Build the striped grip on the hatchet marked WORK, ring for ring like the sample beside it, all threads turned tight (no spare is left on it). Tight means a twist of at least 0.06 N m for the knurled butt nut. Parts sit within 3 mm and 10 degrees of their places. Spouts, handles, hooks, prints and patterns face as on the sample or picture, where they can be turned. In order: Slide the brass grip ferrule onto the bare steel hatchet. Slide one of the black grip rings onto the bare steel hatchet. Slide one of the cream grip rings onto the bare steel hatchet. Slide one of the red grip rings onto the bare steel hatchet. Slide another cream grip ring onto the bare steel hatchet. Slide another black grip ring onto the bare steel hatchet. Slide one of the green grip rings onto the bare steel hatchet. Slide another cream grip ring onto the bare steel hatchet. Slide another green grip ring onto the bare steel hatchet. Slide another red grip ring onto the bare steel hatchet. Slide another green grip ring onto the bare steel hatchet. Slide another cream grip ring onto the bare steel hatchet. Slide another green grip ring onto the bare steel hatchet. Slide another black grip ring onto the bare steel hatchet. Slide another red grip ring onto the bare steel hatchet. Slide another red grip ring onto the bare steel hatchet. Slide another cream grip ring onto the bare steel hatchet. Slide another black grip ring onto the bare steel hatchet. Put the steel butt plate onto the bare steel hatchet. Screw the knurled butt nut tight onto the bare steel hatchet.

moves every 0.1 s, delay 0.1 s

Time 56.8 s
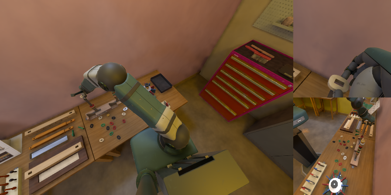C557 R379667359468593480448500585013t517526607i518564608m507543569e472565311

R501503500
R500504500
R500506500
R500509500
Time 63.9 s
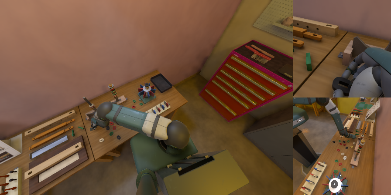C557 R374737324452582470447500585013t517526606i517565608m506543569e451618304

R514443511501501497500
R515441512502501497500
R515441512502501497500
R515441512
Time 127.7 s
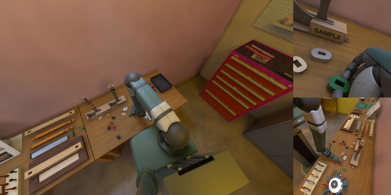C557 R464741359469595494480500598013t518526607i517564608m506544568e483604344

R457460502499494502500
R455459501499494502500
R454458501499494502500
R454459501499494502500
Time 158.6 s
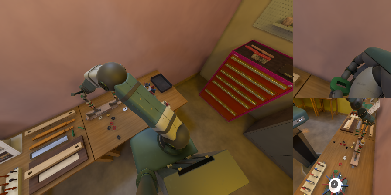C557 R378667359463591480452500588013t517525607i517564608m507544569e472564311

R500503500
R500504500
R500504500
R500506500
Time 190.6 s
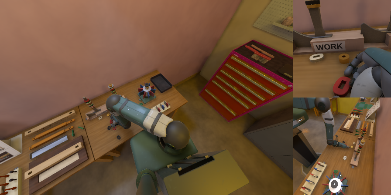C557 R413744334430569481474500597029t516516607i516578607m506543573e458622318

R500500501503496493500
R499499501505491485500
R499498500509484477500
R499498500513477473500
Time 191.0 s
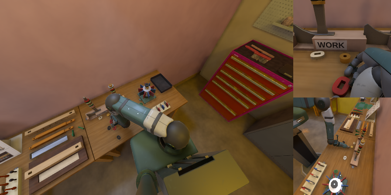C557 R413744334439576480468500595029t516516607i516578607m506543574e458618318

R498497500517471472500
R498497500519466474500
R498498499521463478500
R499500499523461482500t500505499i500495500
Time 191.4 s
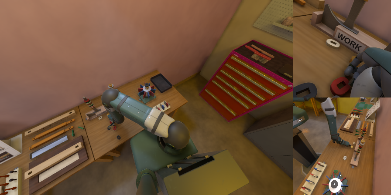C557 R414744334481597484433499574029t516516607i516578607m506543574e457607317

R498500499525460486500
R499500499527461489500t500503500i500498501
R499501498528463493500t500501500i500499500m500500499
R500502497527468496500t501502500i501496500m500501500
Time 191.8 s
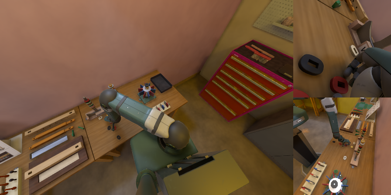C557 R414744335504598518403499526023t516520606i516574607m506543574e456606314

R500501498522476499500t501503500i501495500
R500500499516484501500i501495500m500500501
R500501500508492501500t500504500i500495500
Ri500495500
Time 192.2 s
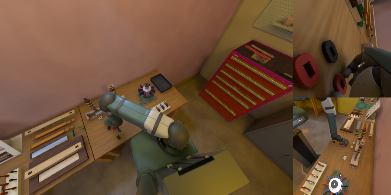C557 R414744336496588546400500491020t517522606i517570608m506544574e455609312

Rt500503500i500495500
R501500500500500500500i500498500
Rt500500499m500500499
Rm500500497
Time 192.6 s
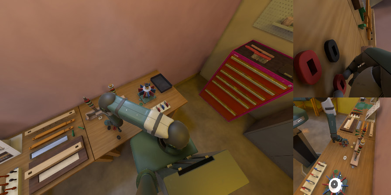C557 R414744336493586550401500487014t517525607i517565608m506543574e455609312

Rt500502499i500497499
Rm500500497
Rm500500497
hold
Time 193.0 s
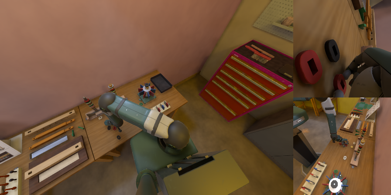C557 R414744336493586550401500487013t517526606i517565607m507543571e455609312

R500500500499501500500m500500498
R500500501495505500500
R500501501489510499500
R500501501483517500500
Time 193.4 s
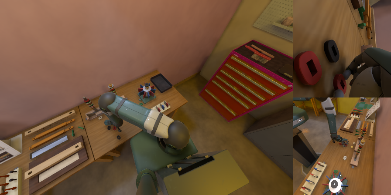C557 R414744336495588548401500490013t517526606i517565607m507543569e455609312

R500501501478524501500
R501501502477528503500
R501501502477530505500
R501501502479530507500
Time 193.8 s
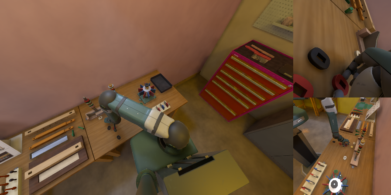C557 R414745335504598521402499522013t517526606i518565607m507543568e456606314

R501501502480531509500
R502501501481530512500
R502501501482530514500
R502501500484528516500
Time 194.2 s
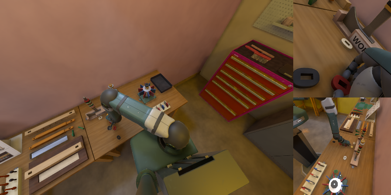C557 R414745335496600494418500558013t517526606i517565607m507543568e457607316

R501502500486525517500
R501502500489519515500
R501500501493513512500
R500488501497507506500
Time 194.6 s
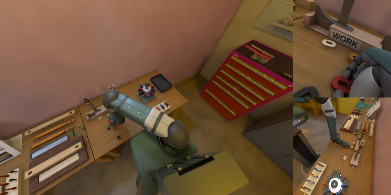C557 R413745334465591479449500586013t517526606i517565608m507543568e457611317

R497472503499502502500
R490455507
R485445510501499499500
R481440513501498498500
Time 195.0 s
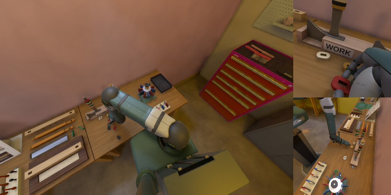C557 R412734336459588479454500589013t517526606i517565608m507543568e458602317

R480439513501498498500
R480439513501498498500
R480439513501498498500
R480439513501498498500
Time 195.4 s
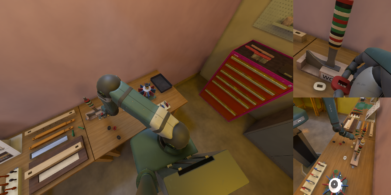C557 R404709341461590479452500588013t517526606i517565608m507543568e464579314

R480439514501498498500
R479441515501499498500
R477443518501499498500
R472452525
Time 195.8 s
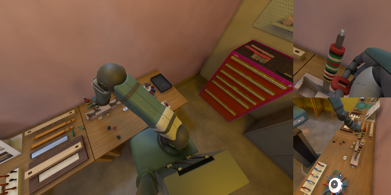C557 R395683347464591480450500587013t517526606i517565608m507543568e472563310

R468463532501500498500
R471479531
R478491526
R489498515501500500500
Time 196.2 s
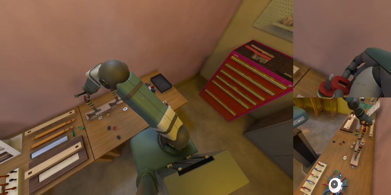C557 R383667359467592480450501586013t517526606i517565608m507543568e474562310

hold
R500500501
hold
R499501499
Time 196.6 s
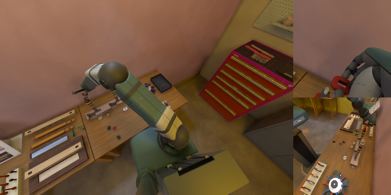C557 R380666363467593481450500586013t517526606i517565608m507543568e473564312

R495502491499500501500
R491503483499499502500
R493504486
R497504494
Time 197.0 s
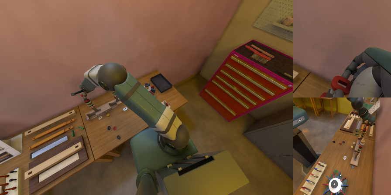C557 R378667360466592480449500586013t517526606i517565608m507543568e472565311

R500503500
R500503500
R500504500
R500506500
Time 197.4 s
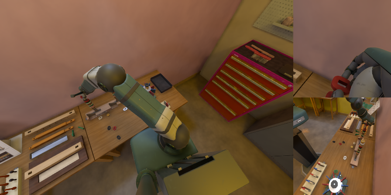C557 R377669358466592480449500586013t517526606i517565608m507543568e471565311

R501508500500499499500
R500509500501498498500
R500509500501497498500
R500511500501498499500
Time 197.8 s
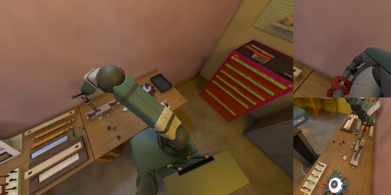C557 R378672358467592480448500585013t517526606i517565608m507543568e470567311

R500515500500500500500
R501518500499502502500
R501517500499502502500
R501513500
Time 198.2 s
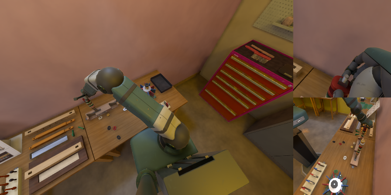C557 R378678358468592480447500585013t517526606i517565608m507543568e468571312

R500507500
hold
hold
hold
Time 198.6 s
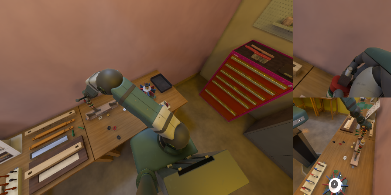C557 R377681358467592480448500585013t517526606i517565608m507543568e467573313

R500500500500499499500t500500501i500499500
Rt500499500i500501500
R502499501501499499500
R512498507500502500500t500497500i500503500
R522500512500504501500t499495500i499505500
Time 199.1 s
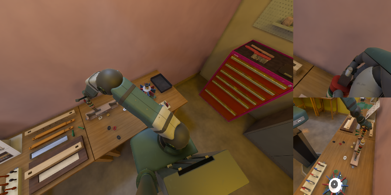C557 R378681358468592480447500585014t517526606i517566608m507543568e467573313

R526514508502499497500t498491501i499510500m500500503
R526532500505492492500t499494500m500500504
R524548493508486489500m500500504
R524556489510482488500t500499500m500500503
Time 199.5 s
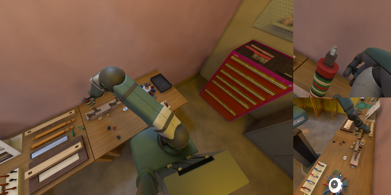C557 R386685361471594482447500585025t516519607i516574608m507543570e468573316

R522558487511479488500
R519559484512477488500
R509559480514474489500
R498557476516471490500
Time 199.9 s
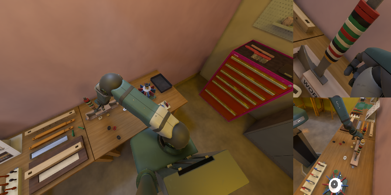C557 R398712356494600494423500564028t516517607i516577608m507543574e464585318

R486551472516470492500
R478543471515472495500
R478531475512478497500
R483520482508486499500
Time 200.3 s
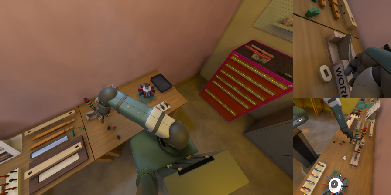C557 R394734346505599516404500527028t516517607i516577608m507543574e456603314

R491510490504493500500
hold
hold
hold
